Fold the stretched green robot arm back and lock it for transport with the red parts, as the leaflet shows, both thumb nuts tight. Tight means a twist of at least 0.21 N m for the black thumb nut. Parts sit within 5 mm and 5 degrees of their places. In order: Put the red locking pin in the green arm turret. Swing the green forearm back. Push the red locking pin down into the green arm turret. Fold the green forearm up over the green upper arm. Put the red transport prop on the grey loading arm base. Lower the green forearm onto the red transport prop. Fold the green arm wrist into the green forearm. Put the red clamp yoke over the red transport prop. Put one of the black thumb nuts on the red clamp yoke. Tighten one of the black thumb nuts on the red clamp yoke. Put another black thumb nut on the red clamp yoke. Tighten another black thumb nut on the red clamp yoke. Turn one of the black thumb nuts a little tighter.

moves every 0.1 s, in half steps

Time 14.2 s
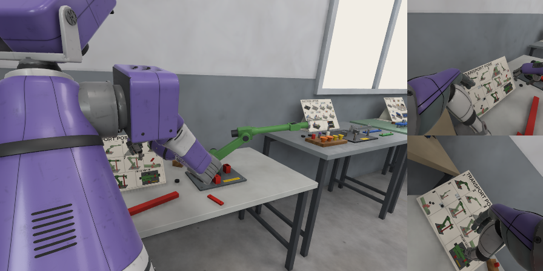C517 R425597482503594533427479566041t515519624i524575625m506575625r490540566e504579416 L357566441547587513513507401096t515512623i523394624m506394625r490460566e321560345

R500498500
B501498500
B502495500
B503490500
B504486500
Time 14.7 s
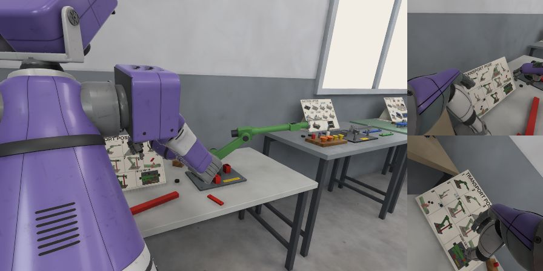C517 R426597483503594534427479566041t515519624i524575625m506575625r490540566e505579417 L358566442547587513513508401096t515512623i523394624m506394625r490460566e322560347

B506483499
B507480499
B508477499
B509473499
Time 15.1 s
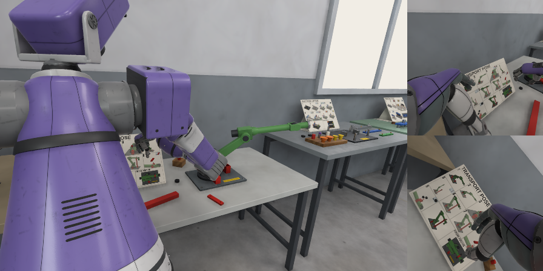C517 R432597490503594533428479566041t515519624i524575625m506575625r490540566e511579424 L364566449547587513513508401096t515512623i523394624m506394625r490460566e327560354

B510470499
L502500501 B511468499
B512466499
B513464499
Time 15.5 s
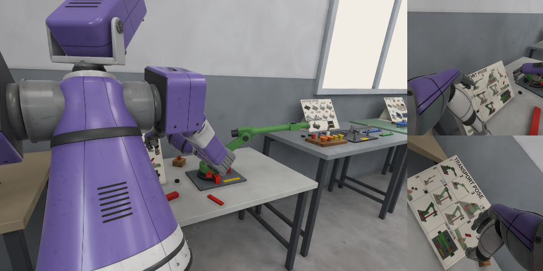C517 R441597501504594533428479566041t515519624i524575625m506575625r490540566e520579434 L373566460547587512512508401096t515512623i523394624m506394625r490460566e336560365

B513462499
B514461499
B514461499
B514460499
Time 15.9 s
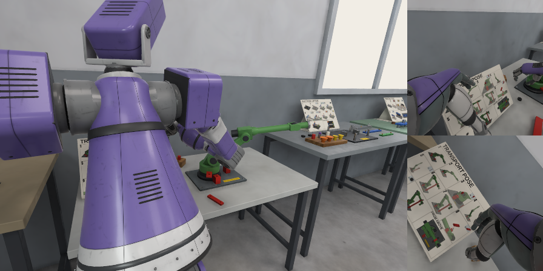C517 R452597514504594533428479566041t515519624i524575625m506575625r490540566e530579447 L384566474547587512512507401096t515512623i523394624m506394625r490460566e346560379

B514459499
B514460499
B514459499
B513460499
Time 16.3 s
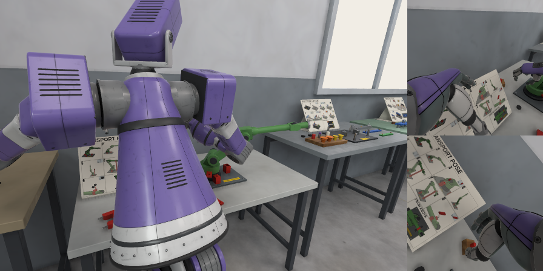C517 R464597528504594533428479566041t515519624i524575625m506575625r490540566e542579461 L396566488547587512512507401096t515512623i523394624m506394625r490460566e358560393

B513462499
B512465499
B512466499
B511469499
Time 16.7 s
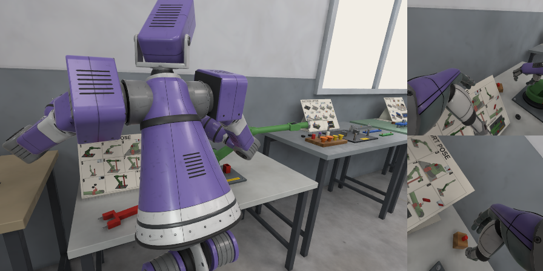C517 R475597541504594533428479567041t515519624i524575625m506575625r490540566e552579473 L406566501547587512511507401096t515512623i523394624m506394625r490460566e368560406

B510471499
B509474499
B508476499
B507480500
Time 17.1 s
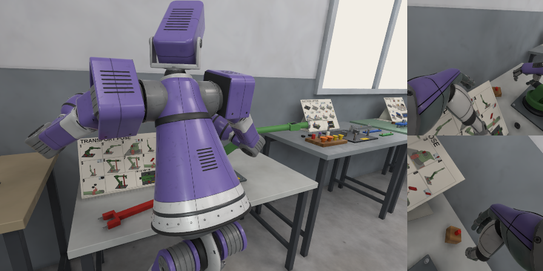C517 R483597550504594533429479567041t515519624i524575625m506575625r490540566e560579482 L414566510547587512511507401096t515512623i523394624m506394625r490460566e375560415

B506483500
B504488500
B503491499
hold
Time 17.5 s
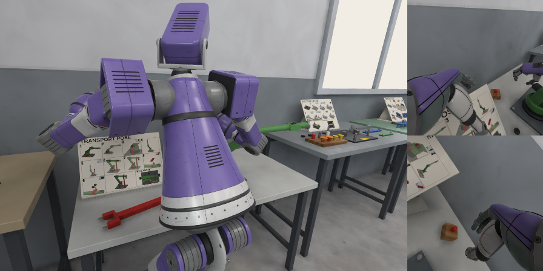C517 R486597555504594533429479567041t515519624i524575625m506575625r490540566e564579487 L418566515547587512511507401096t515512623i523394624m506394625r490460566e379560420

hold
hold
hold
hold
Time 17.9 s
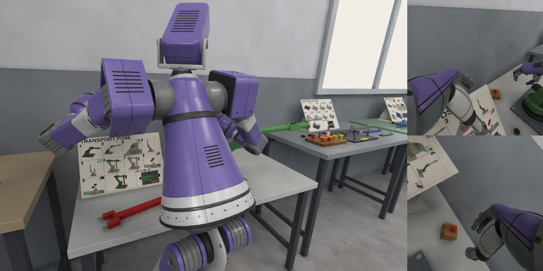C517 R486597555504594533429479567041t515519624i524575625m506575625r490540566e564579487 L418566515547587512511508401096t515512623i523394624m506394625r490460566e379560420

hold
R463526514502488496500
R426550529502474492500
R406564536504468488500
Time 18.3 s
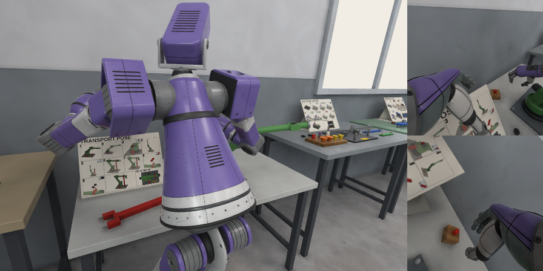C517 R480602558504594534423481561041t515519624i524575625m506575625r490540566e559580490 L418566515547587512511508401096t515512623i523394624m506394625r490460566e379560420

R410560538505468491500
R409560536505468491500
R408558537503466490500
R407554539504466488500
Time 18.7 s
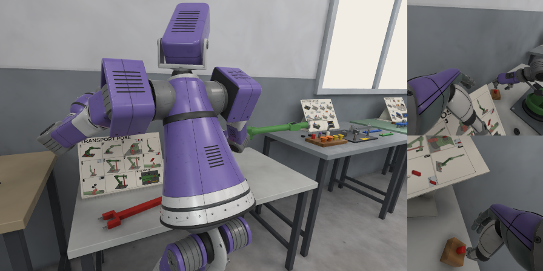C517 R461615566503593537410487541041t515519624i524575625m506575625r490540566e543580498 L418566515547587512511508401096t515512623i523394624m506394625r490460566e379560420

R413548540506466489500
R436540536505464491500
R466534534505466491500
R507532533505468491500
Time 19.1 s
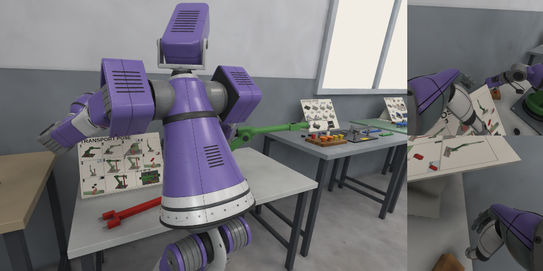C517 R447624574501592540402493517041t515519624i524575625m506575625r490540566e528575506 L418566515547587512511507401096t515512623i523394624m506394625r490460566e379560420

R543534530503470490500
R577534525502470492500
R592532519504474493500
R565522509502484496500
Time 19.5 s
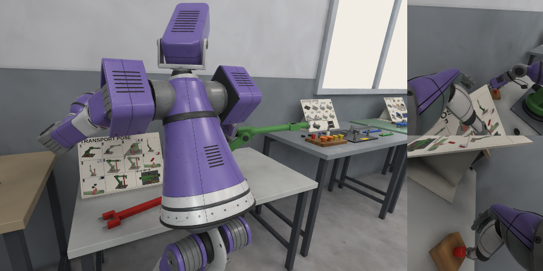C517 R461631579498591542400499497041t515519624i524575625m506575625r490540566e534572508 L418566515547587512511508401096t515512623i523394624m506394625r490460566e379560420

hold
hold
R500500500
R500500500
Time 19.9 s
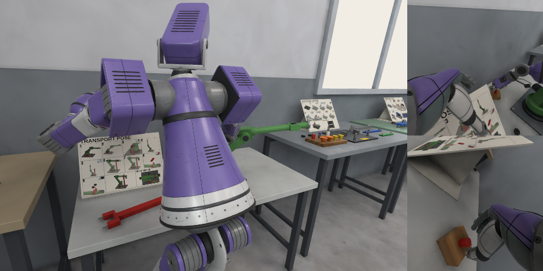C517 R464632579497591542400500494041t515519624i524575625m506575625r490540566e535572508 L418566515547587512511507401096t515512623i523394624m506394625r490460566e379560420

R498506499501500498500
R492512498
R494520503
R495524509
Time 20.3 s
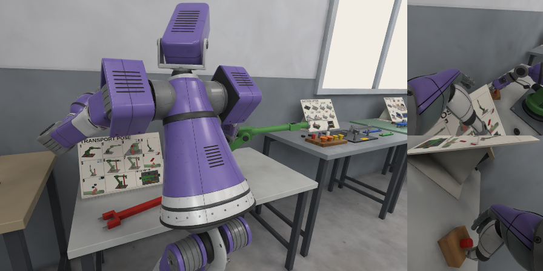C517 R463634579498591542400500494041t515519624i524575625m506575625r490540566e533572508 L418566515547587512511507401096t515512623i523394624m506394625r490460566e379560420

R498528512498500499500
R498528512
R499522511
R501516507
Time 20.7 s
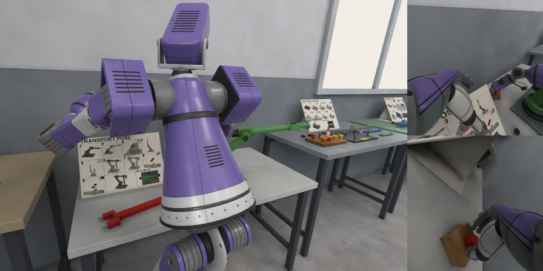C517 R463639581498591542400501494041t515519624i524575625m506575625r490540566e527572508 L418566515547587512511507401096t515512623i523394624m506394625r490460566e379560420

hold
hold
hold
Rt500505500i500495500m500495500
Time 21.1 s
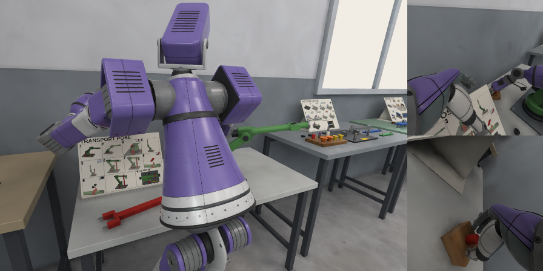C517 R463640582498591542400501494041t515519624i524575625m506575625r490540566e526572508 L418566515547587512511508401096t515512623i523394624m506394625r490460566e379560420

hold
Ri500495500m500495500
Rt500504500i500495500m500495500
Ri500495500m500495500
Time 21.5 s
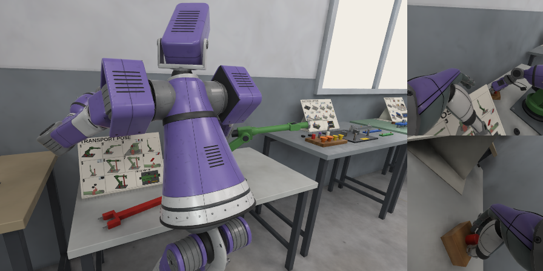C517 R463640582498591542400501494028t515525624i524568625m506568625r490540566e526572508 L418566515547587512511508401096t515512623i523394624m506394625r490460566e379560420

Rt500503500i500495500m500495500
Rt500503500i500495500m500495500
Rt500504500i500495500m500495500
Ri500495500m500495500
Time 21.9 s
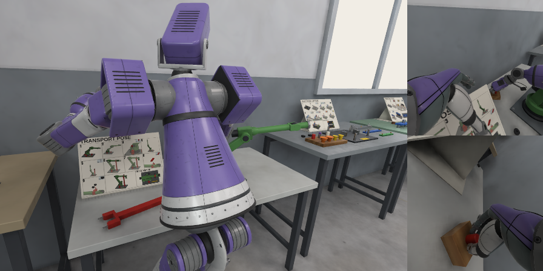C517 R463640582498591542400501494019t515528624i524562626m506562625r490540566e526572508 L418566515547587512511508401096t515512623i523394624m506394625r490460566e379560420

Rt500504500i500495500m500495500
Rt500499500i500500499m500495500
Rt500506499i499497499m500498499r500500499
R500502500t501513496i499494498m500496497r500500497
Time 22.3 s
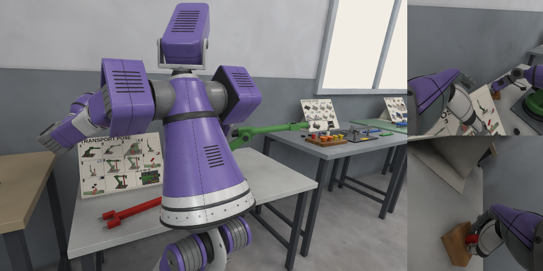C517 R463640582498591542400501494017t515528625i523560625m506559626r490540566e526572508 L418566515547587512511508401096t515512623i523394624m506394625r490460566e379560420

Rt501517495i499493498m500496497
Rt501512497i499494499m500496498r500500497
Ri499494498r500500497
Rm500495498
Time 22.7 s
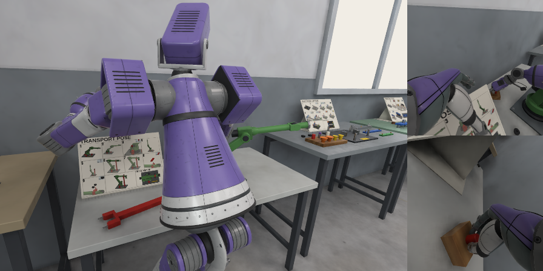C517 R463640582498591542400501494015t515530624i524560626m506559625r490540562e526572508 L418566515547587512511508401096t515512623i523394624m506394625r490460566e379560420

Rt502513497r500500497
Rt502513496
R500490500t502514496i499493498r500501497 Lt500495501i500509501m500506500
R500472500r500501497 Lt500489501i500514501m500511500
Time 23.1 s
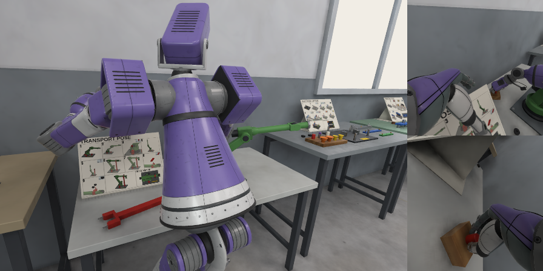C517 R463640582498591542400501494015t515530624i524560625m506559625r490541559e527572508 L418566515547587512511507401096t515511623i523397625m506395625r490460566e379560420

R500452500m499494497 Lt500489501i501514500m500512500
R500440500t502514496i498492497r500501498 Lt500488500i501511500m500512500
R500444487500498500500 Lt500488500i500505500m500512500
R502454467 Lt500495500i500505500m500505500
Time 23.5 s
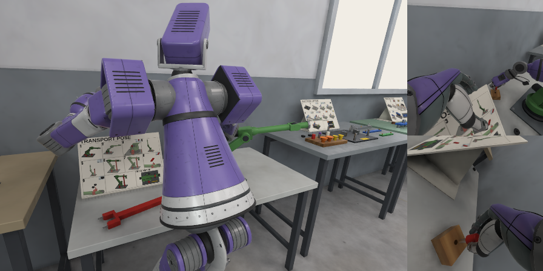C517 R463628580498591542400501493015t515530624i524560625m506559625r490542556e533570510 L418566515547587512511508401066t515494624i524413625m506413625r490460566e379560420

R502470440499496497500t502516495i499491497m500494497r500501500 Lt500495500m500505500
R503484418498494495500 Lt500492500i500505500r500500499
R501496403497492494500 Lt500498500i500501500r499500500
R501502394497492494500
